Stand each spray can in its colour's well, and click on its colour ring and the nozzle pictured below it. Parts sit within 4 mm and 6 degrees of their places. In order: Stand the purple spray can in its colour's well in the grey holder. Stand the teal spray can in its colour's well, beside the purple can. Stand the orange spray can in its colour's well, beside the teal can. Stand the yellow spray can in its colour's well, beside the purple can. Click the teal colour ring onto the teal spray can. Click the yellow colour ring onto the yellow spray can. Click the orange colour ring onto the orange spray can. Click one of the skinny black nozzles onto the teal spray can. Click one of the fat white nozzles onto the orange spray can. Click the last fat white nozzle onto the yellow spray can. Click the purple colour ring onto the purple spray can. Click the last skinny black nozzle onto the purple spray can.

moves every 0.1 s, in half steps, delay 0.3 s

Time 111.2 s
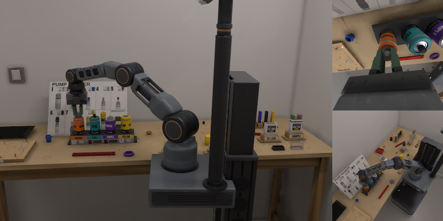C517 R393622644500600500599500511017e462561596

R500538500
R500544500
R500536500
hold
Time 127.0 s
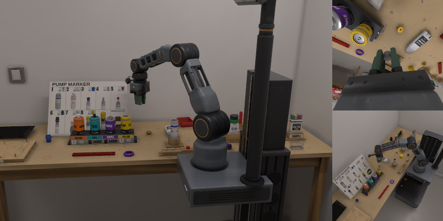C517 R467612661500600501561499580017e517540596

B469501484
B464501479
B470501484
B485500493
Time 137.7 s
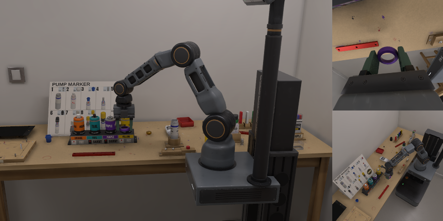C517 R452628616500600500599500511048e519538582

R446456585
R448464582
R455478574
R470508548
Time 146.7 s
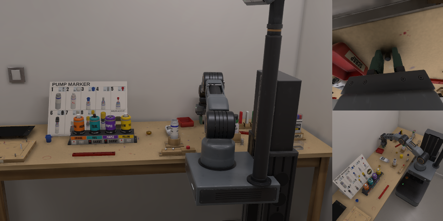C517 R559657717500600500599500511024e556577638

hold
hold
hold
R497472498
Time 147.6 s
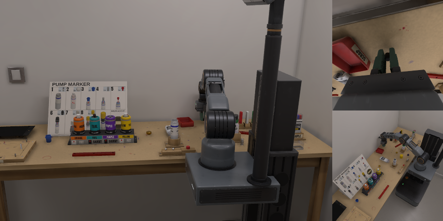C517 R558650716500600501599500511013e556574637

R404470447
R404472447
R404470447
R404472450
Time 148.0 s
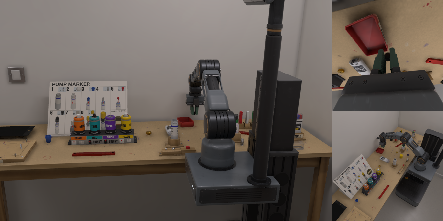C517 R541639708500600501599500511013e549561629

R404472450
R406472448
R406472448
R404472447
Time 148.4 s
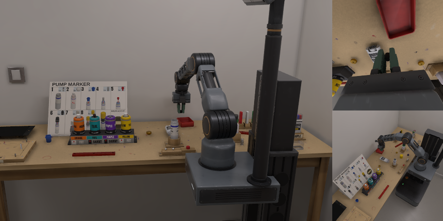C517 R521634697500600501599500511013e541553621

R404472450
R406472448
R404472447
R406472448497500500500
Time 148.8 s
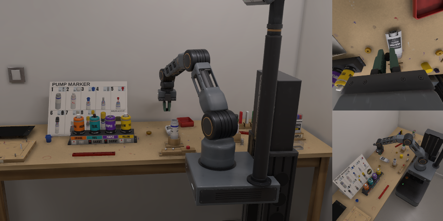C517 R501628686500600501599500511013e533548614

R404470450
R404472450
R404472447
R406472448
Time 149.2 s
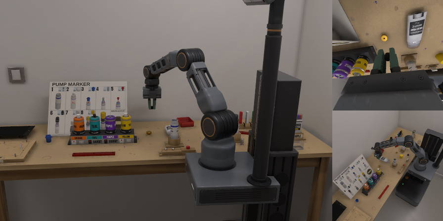C517 R481622675500600500599500511013e526547608

R404472450
R404472450
R406472448
R407474450
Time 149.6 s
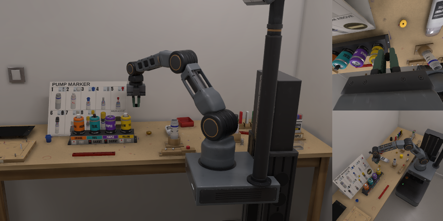C517 R458615663500600500599500511013e516549603

R413484452
R421496458
R448518472
R476534486
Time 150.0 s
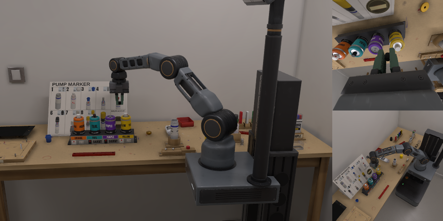C517 R441610654500600500599500511013e508554602

R494528498
hold
hold
hold
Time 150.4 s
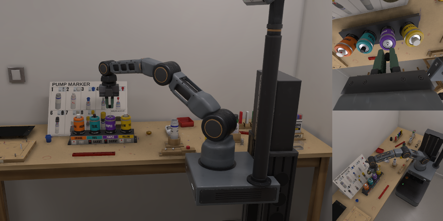C517 R431614648500600500599500511013e501560601

R502514501
R502530501
R502536501
R500530500
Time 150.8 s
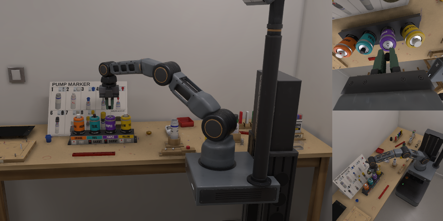C517 R431615649500600500599500511013e501561601

R500524500
R500518500
R500516500
R500516500
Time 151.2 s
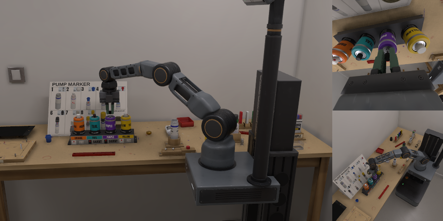C517 R431621649500600500599500511013e501561601

R500524500
R500532500
R500538500
R500544500
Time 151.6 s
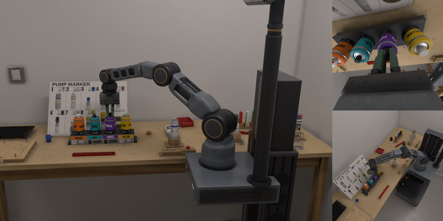C517 R431623649499600500599501511013e500562601

R500538500
R500534500
R500522500
R500510500
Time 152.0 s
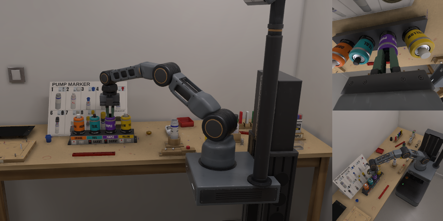C517 R431625649498600500599502511013e500562601

R500500500
R500492500
R500490500
hold
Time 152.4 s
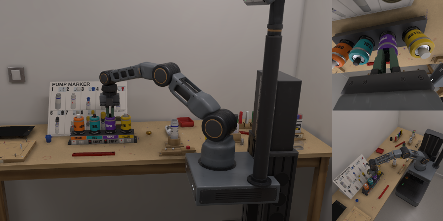C517 R431625649499600500599501511013e500562601

hold
hold
R500500500500500500510
R501504498
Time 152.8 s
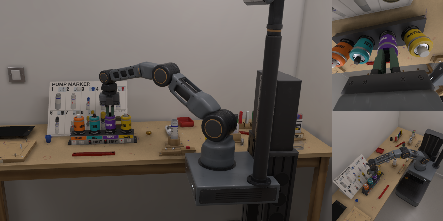C517 R431624649500600499599500511013e500562601

hold
R500502500
hold
R500502500
hold
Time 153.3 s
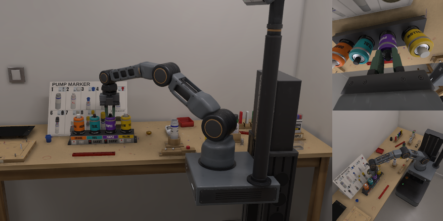C517 R432624649500600500599500511023e500562601

hold
R501474498
R505446497500500500540
R518424486502500501540
R534420476500500500540
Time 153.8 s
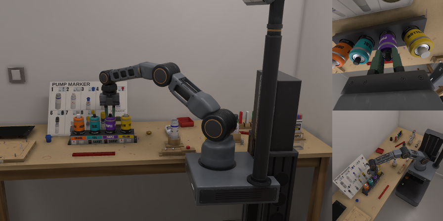C517 R431625649500600500599500511023e500562601

R549428467500500500540
R554444464501500498540
R549460467501500498540
R537472473498500499538
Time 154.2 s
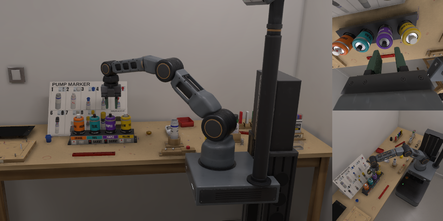C517 R436609645499600500599501511042e508551596

R520486488
hold
R500500500
hold
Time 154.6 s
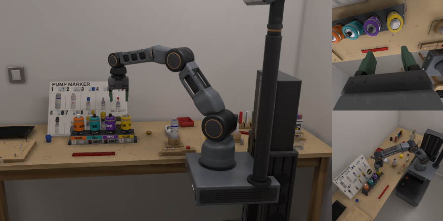C517 R445601639500600500599500511063e515544591

hold
hold
hold
hold
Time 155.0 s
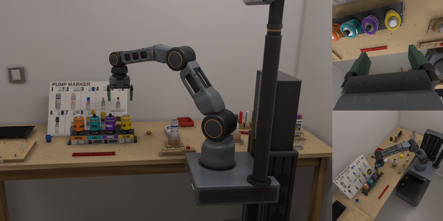C517 R446601639500600500599500511094e515543591

hold
hold
hold
hold
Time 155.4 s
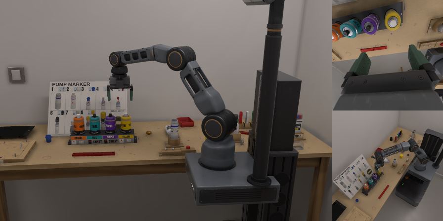C517 R446601639500600500599500511094e515543591

hold
hold
hold
hold
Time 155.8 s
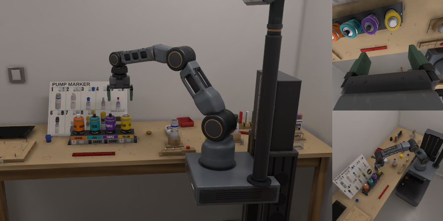C517 R446601639500600500599500511094e515543591

done
